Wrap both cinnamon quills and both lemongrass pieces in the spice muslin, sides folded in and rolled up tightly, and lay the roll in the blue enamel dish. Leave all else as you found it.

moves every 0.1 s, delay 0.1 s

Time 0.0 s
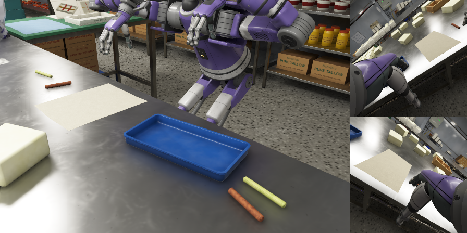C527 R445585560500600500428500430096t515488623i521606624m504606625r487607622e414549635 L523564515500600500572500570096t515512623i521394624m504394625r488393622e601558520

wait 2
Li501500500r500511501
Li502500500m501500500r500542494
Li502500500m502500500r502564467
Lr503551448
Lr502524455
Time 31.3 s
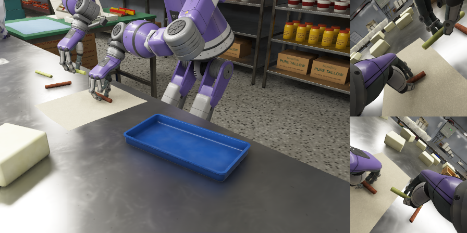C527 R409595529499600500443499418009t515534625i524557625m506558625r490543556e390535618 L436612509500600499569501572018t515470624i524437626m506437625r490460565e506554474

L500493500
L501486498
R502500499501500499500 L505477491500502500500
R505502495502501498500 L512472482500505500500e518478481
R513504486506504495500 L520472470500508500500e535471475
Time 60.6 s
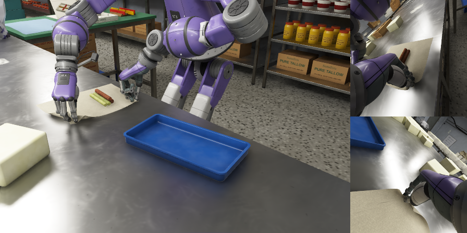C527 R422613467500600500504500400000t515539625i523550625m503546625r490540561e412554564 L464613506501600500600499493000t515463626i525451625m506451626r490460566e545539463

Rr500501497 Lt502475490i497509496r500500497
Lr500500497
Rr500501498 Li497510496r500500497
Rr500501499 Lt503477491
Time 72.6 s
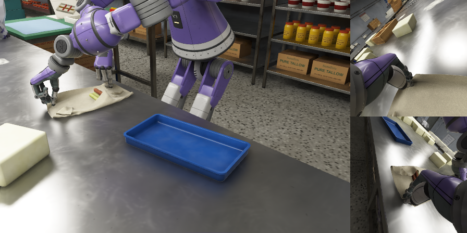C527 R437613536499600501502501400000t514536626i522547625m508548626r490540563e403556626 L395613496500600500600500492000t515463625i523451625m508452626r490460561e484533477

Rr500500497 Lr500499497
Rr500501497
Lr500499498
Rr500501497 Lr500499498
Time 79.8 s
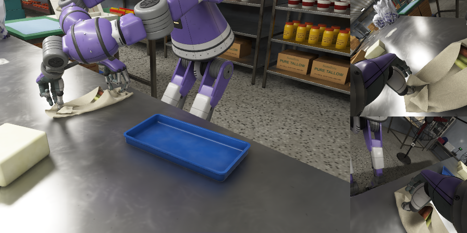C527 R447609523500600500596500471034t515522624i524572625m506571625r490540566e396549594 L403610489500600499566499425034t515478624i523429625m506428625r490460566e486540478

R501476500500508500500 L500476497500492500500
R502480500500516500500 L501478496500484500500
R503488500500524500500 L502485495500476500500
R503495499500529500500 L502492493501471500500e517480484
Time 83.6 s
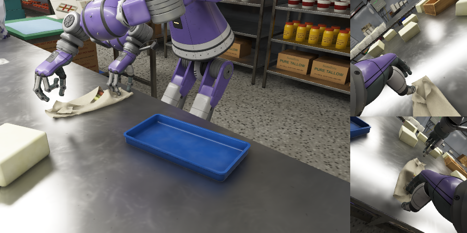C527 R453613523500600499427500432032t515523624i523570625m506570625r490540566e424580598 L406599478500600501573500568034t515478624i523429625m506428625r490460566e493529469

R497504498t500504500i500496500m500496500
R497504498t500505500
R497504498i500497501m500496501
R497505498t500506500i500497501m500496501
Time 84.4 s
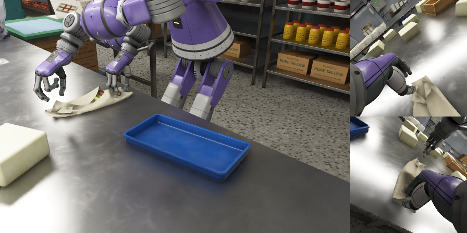C527 R451613521500600500427500432016t515528624i523559625m506559625r490540566e423579597 L406598478500600501573500568034t515478624i523429625m506428625r490460566e493529469

R497504499t500504500i500497501m500496501
Rt500505500i500497500m500496500
R499505500t500505500i501496500m500496500
Rt500505500i500496500m500496500
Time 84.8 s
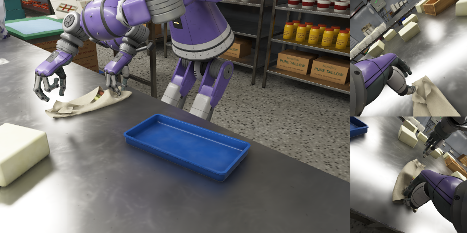C527 R450613520500600500427500432004t515533625i523553625m506552625r490540566e423579597 L406598478500600501573500568034t515478624i523429625m506428625r490460566e493529469

Rt500506499i500496500m500496500
Rt500508499i500496499m500496500
R499505501
hold
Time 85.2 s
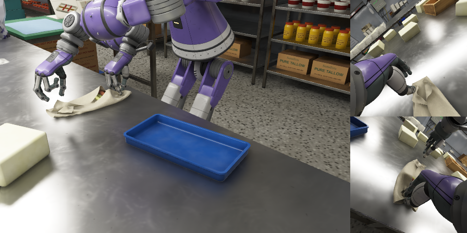C527 R450613520501600500427500432000t514536625i524549625m506548625r490540566e423579596 L406598478500600501573500568034t515478624i523429625m506428625r490460566e493529469

Ri499500500
Rt501513496i498497499m500495498r500500498
Rt502520493i497493498m499492496r500500497
Rt503522492i497492497m499491495
Rr500500497
Rr500500497
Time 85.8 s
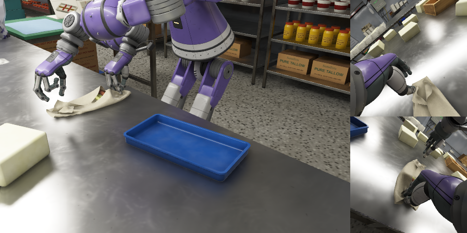C527 R450613520501600500427500432000t514537625i523548625m506547625r490540563e423579596 L406598478500600501573500568034t515478624i523429625m506428625r490460566e493529469

Rt503522491i498491496m499491495
Rr500501497
hold
Rr500501497
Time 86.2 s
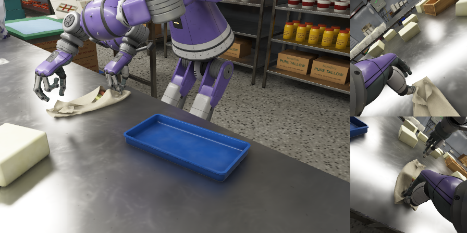C527 R450613520501600500427500432000t515537625i523548625m508547625r490541559e423579596 L406598478500600501573500568034t515478624i523429625m506428625r490460566e493529469

hold
R499502500r500501498
R499498500e498497497
R499492499r500501499e497497494
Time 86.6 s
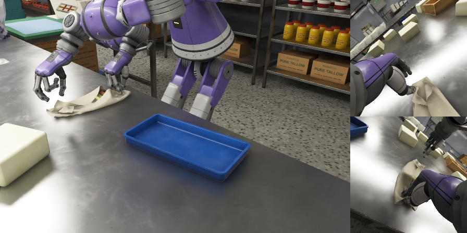C527 R450613520500600500427500432000t515537625i523548625m508547625r490542557e423579596 L406599478500600501573500568034t515478624i523429625m506428625r490460566e493529469

R499486498r500501499e497497493
R499487498e499498493
R500490498e499498495
R500495499
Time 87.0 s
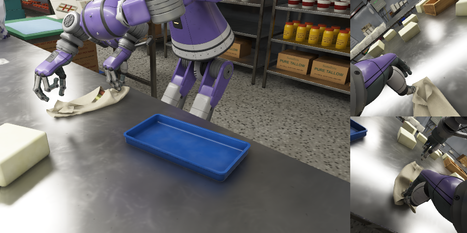C527 R449608519500600500427500432000t515537625i523548625m508547625r490543556e421578594 L406598478500600501573500568034t515478624i523429625m506428625r490460566e493529469

hold
hold
hold
R497496498
R494492495
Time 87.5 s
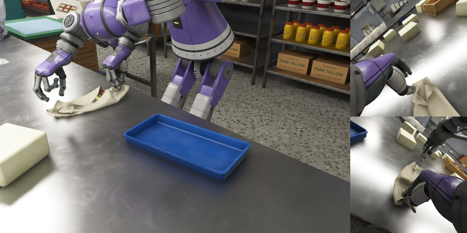C527 R449607519500600500427500432000t515537625i523548625m508547625r490543556e421578593 L406598478500600501573500568034t515478624i523429625m506428625r490460566e493529469

R488487489
R483485484
R478489480
R477496479
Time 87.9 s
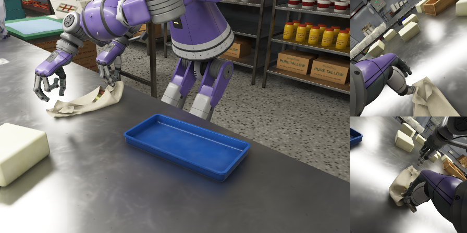C527 R444602514500600500427500432000t515537625i523548625m508547625r490543556e419576590 L406598478500600501573500568034t515478624i523429625m506428625r490460566e493529469

R477504480e492492494
R480509482e494494496
R484513485e497496498
R488513488
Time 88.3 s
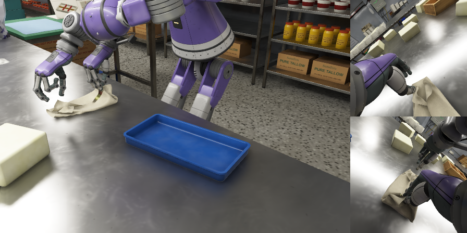C527 R435604506500600501427501432000t515537625i523548625m508547625r490543556e417573588 L406598478500600501573500568034t515478624i523429625m506428625r490460566e493529469

R492511492t502522492
R494507495
R497504498
hold
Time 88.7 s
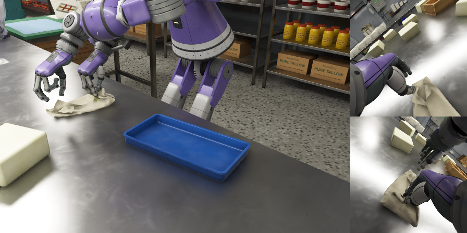C527 R432607503500600500427501432000t515537625i523548625m508547625r490543556e416572587 L406599478500600501573500568034t515478624i523429625m506428625r490460566e493529469

hold
hold
hold
hold
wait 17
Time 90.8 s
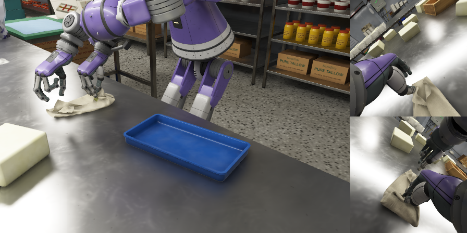C527 R431608503500600500427500432000t515538625i523549625m508547625r490543556e416572587 L406598478500600501573500568034t515478624i523429625m506428625r490460566e493529469

hold
hold
Rt502521492i498492496m497492495
R499501499t501512495i500499499m499499498r500499503
R498501498t501499499i501509501m500511500r500499506
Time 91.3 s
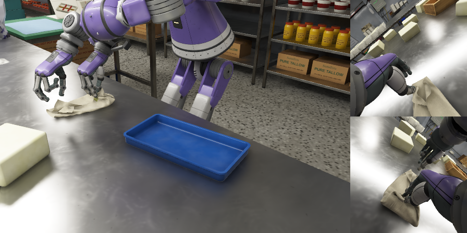C527 R431608503500600500427501432000t515539625i523549625m505547625r490543556e416572587 L406599478500600501573500568034t515478624i523429625m506428625r490460566e493529469

R498500497t501489500i500513501m501519502r500498509
R498499497t500486501i499512499r500498507
R497499497i500509500r500499505
R497495497t500496501m500503500
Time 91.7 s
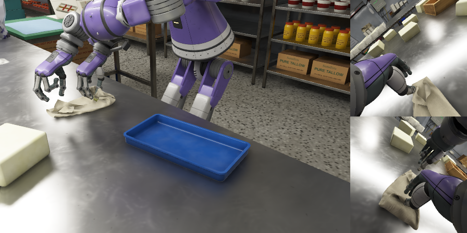C527 R430608502500600500427500432019t515529624i523563625m506564626r490540565e416572587 L406598478500600501573500568034t515478624i523429625m506428625r490460566e493529469

R497489498
R495479501500499500500
R492473506500498500500t500501500
R485476517500495501500e481488516
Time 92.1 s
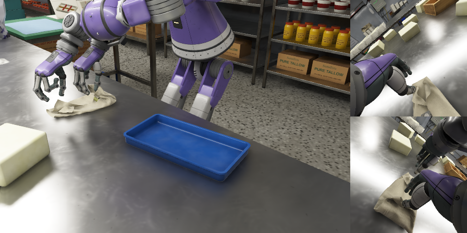C527 R429602502500600500428500431021t515528625i524565626m506565625r490540566e415571586 L406598478500600501573500568034t515478624i523429625m506428625r490460566e493529469

R478483529500492501500e476486534
R472489538500489500500e474483551
R469493544500487500500e476479562
R469495544500487500500e480474565
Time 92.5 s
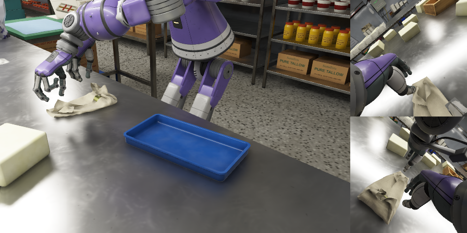C527 R419595514499600500437499423021t515529625i524565626m506565625r490540566e406565598 L406598478500600501573500568034t515478624i523429625m506428625r490460566e493529469

R471496542500488500500e485471562
R478496531500491500500
R486498521500494500500
R492499510500497500500
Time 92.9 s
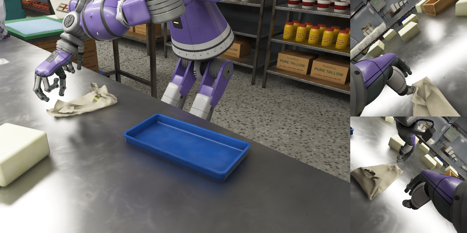C527 R408593530499600499450499413021t515529625i524565626m506565625r490540566e400553624 L406599478500600501573500568034t515478624i523429625m506428625r490460566e493529469

hold
R500500500
hold
hold
L500506502
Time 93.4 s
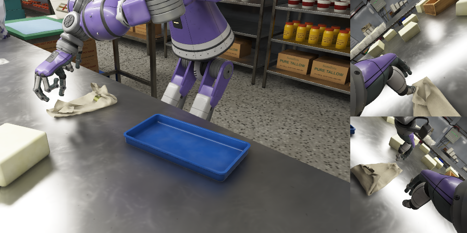C527 R408593531499600499451499413021t515529625i524565626m506565625r490540566e400552626 L406599478500600501573500568034t515478624i523429625m506428625r490460566e493529469

L500514504
L500524506
L500529506499500499500e493514508
L499528506e493512508
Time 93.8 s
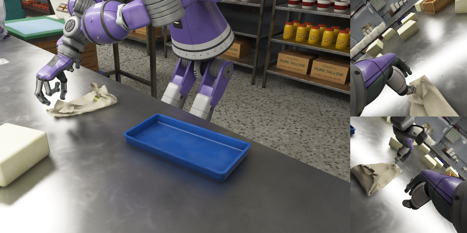C527 R408593531499600499451499413021t515529625i524565626m506565625r490540566e400552626 L406604480500600501573500568034t515478624i523429625m506428625r490460566e492532471

L499522503
L500515501
L500509500
L500504500
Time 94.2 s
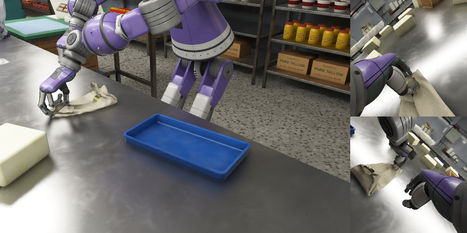C527 R408593531499600499451499413021t515529625i524565626m506565625r490540566e400552626 L406613481501600500573499568034t515478624i523429625m506428625r490460566e490537473

Li501499500
hold
Li501498500
hold
Lt501498500i500501500m500502500
L502504500t501496500i500504500m500504500
L503504501m500504500
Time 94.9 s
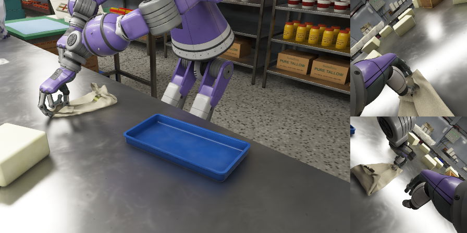C527 R408593531499600499451499413021t515529625i524565626m506565625r490540566e400552626 L406613481500600500574500568033t514478624i524429625m506429625r490460566e490537473

L503504502501499499500i500504500m500504500
L503504502t500496500i500503500m500504500
L503504503i500503500m500504500
L504504503t500497500i500503500m500504500
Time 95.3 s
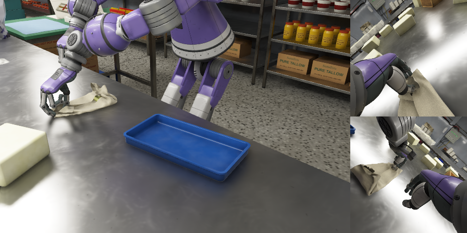C527 R408593531499600499451499413021t515529625i524565626m506565625r490540566e400552626 L406613482501600501573499568025t515474624i524434625m506434625r490460566e490537473

L504504503t500497500m500504500
L504504503t501497501i500503501m500504501
L504504503t500498501m500504501
L504504503t500497501i500503501m500504501
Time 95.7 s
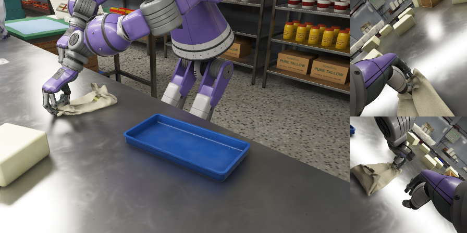C527 R408593531499600499451499413021t515529625i524565626m506565625r490540566e400552626 L407613483501600501573499568015t515469624i524438625m506440625r490460566e491537473

L505505503t500496500i500504500m500505500
L504505503t500496500i500505500m500505500
Lt500496500i500505500m500505500
Lt500496500i500504500m500505500
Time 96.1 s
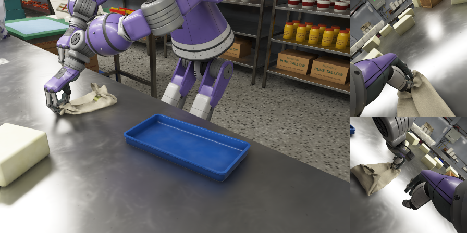C527 R408593531499600499451499413021t515529625i524565626m506565625r490540566e400552626 L408613484501600501573499568003t515463624i523444625m506446625r490460566e492537473

L502505501t500496500i500504500m500505500
Lt500495500i501504500m500505500
Lt500495500i500504500m500505500
Lt500499499i500505499m500500499
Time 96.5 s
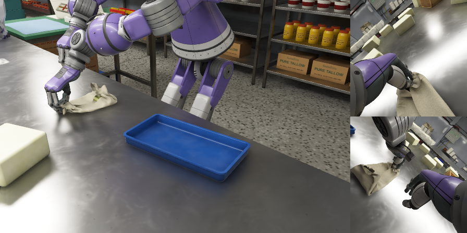C527 R408593531499600499451499413021t515529625i524565626m506565625r490540566e400552626 L409613484501600501573499568000t515462625i524449625m506449626r490460566e492537473

Lt501490497i499503499m499505498
Lt501483494i498506498m499508496r500500497
Lt502477491i497509496m499511494
Lr500500497
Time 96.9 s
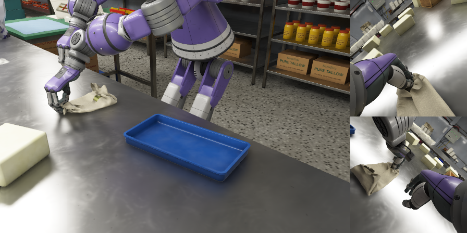C527 R408593531499600499451499413021t515529625i524565626m506565625r490540566e400552626 L409613484501600501573499568000t515461625i524450625m506450626r490460565e492537473

Lr500500497
L501505500m497511495
Lr500500497
Lr500499497
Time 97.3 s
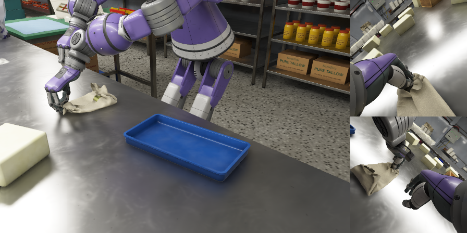C527 R408593531499600499451499413021t515529625i524565626m506565625r490540566e400552626 L409613484501600501573499568000t515461625i524451625m508450626r490460561e492537473

hold
Lr500499498
Lr500499498
L502502500
L502499500r500499499
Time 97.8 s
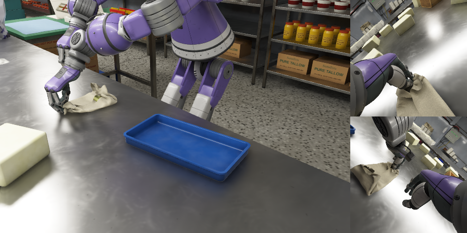C527 R408593531499600499451499413021t515529625i524565626m506565625r490540566e400552626 L409613484501600501573499568000t514461625i524451625m505451626r490459557e491537473

L501493501t503478492r500499499
L501486501
L501485501e500489496
L501489501m500510494
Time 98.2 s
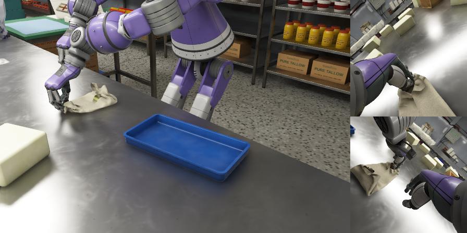C527 R408593531499600499451499413021t515529625i524565626m506565625r490540566e400552626 L409610484501600501573498568000t515461625i524451625m505451626r490457556e492536472

L500494501
hold
hold
Lt502478491
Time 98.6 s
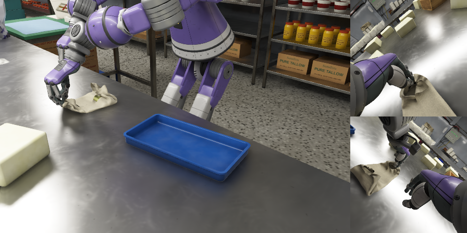C527 R408593531499600499451499413021t515529625i524565626m506565625r490540566e400552626 L409607485501600501573499568000t515460625i525451625m508451626r490457556e492533471

hold
hold
L503496502
L507490505499500501500
L513480509
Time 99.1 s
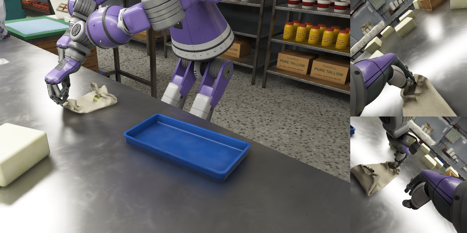C527 R408593531499600499451499413021t515529625i524565626m506565625r490540566e400552626 L410606485501600501573499568000t515460625i525451625m508451626r490457556e492533471

L519473514499501501500
L525468519499501502500e514484489
L529471524498500503500e512486491
L532479528496500504500e509493495
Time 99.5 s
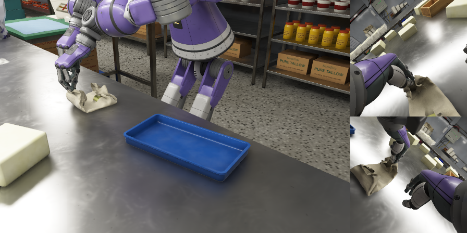C527 R408593531499600499451499413021t515529625i524565626m506565625r490540566e400552626 L418595491498600499574502568000t515460625i525451625m508451626r490457556e497529467

L534488532495500504500e505501498
L536498533495500505500e501509502
L536508534495500505500e497517505
R500500500 L535516533495500506500e494524509
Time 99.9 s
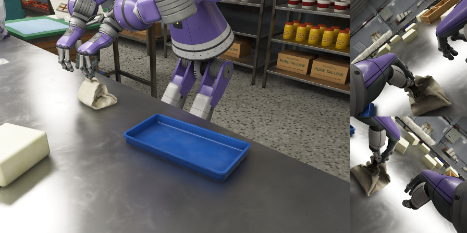C527 R408593531499600499451499413021t515529625i524565626m506565625r490540566e400552626 L434592505490599491573514567000t515460625i525451625m508451626r490457556e500530466

L532522531495500506500e491529513
L527526526495500505500e492530515
L521527521496500503500e494529515
L515527515497500502500e496525513
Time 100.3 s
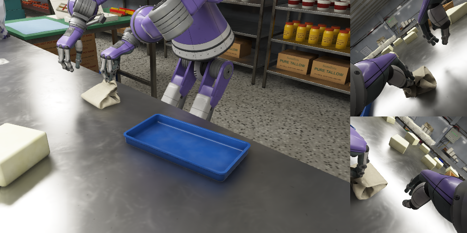C527 R408593531499600499451499413021t515529625i524565626m506565625r490540566e400552626 L444600515483597485572523566000t515460625i525451625m508451626r490457556e497539470

L510525510498500502500e498520511
L507520506e499514508
L505514504499500501500
L503508502
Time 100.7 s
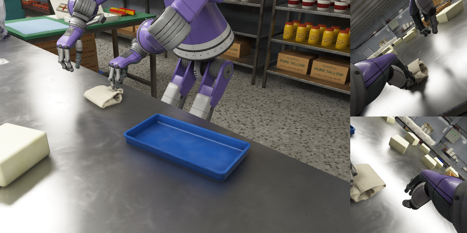C527 R408593531499600499451499413021t515529625i524565626m506565625r490540566e400552626 L448609519480596482571526566000t515460625i525451625m508451626r490457556e496547475

hold
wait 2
L500500500
L501500501t501489496i499499500m499500498r500500501
L502500502t500515501i502478503m500478502r500501505
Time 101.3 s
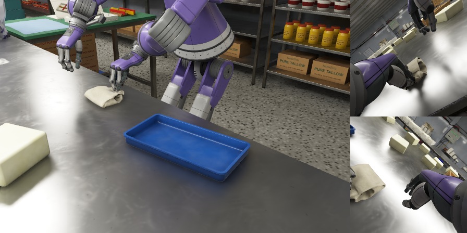C527 R408593531499600499451499413021t515529625i524565626m506565625r490540566e400552626 L448610519480596482571527565000t515460625i525451625m508451626r490457556e496549475

L503499503t500539500i501458501m500458501r500503507
L504498504t499540501i500462500m500459500r500501506
L505497504t500531498i499474498m498474498r500501505
L504490504i498488498m498489498r500500504
